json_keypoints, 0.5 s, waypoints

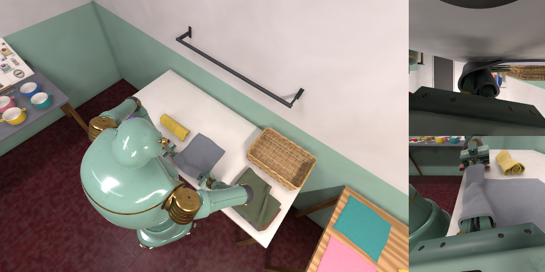R 305 -79 34, 0 92 -39, 97 9 22, 12. L 298 75 33, 1 -92 -40, 98 -8 20, 12. Base. Camera -58 -362 1288, 42 29 -86, 64 -76 6
{"right": {"points": [304.5, -189.8, 80.8, 289.5, -80.7, 30.5, 320.3, -77.9, 37.5]}, "left": {"points": [297.7, 184.8, 80.4, 314.2, 73.4, 36.0, 282.6, 76.0, 29.6]}, "base": [0.0, 0.0, 0.000]}

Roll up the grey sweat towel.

{"right": {"points": [305.8, -202.8, 80.7, 290.8, -93.7, 30.4, 321.5, -90.9, 37.3]}, "left": {"points": [298.9, 198.5, 80.6, 315.3, 87.1, 36.1, 283.7, 89.7, 29.7]}, "base": [-0.1, 0.0, 0.000]}
